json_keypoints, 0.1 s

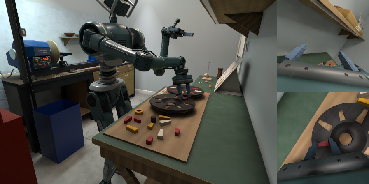R 518 9 926, 33 -33 -89, -71 -70 0, 41. L 444 185 1288, 78 -62 -7, -59 -77 22, 110. Base. Camera 680 -896 1228, -44 84 -31, 88 47 1
{"right": {"points": [479.1, 48.4, 1032.1, 540.1, 30.2, 926.0, 496.6, -12.3, 925.7]}, "left": {"points": [349.9, 259.5, 1296.7, 405.0, 134.8, 1302.5, 482.4, 235.4, 1274.3]}, "base": [0.0, 0.0, 0.000]}

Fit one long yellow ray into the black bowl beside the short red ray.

{"right": {"points": [478.2, 32.1, 1057.6, 537.5, 11.0, 951.1, 491.6, -28.8, 950.7]}, "left": {"points": [349.9, 259.4, 1296.7, 404.9, 134.6, 1302.4, 482.3, 235.2, 1274.2]}, "base": [-0.1, -0.1, 0.000]}
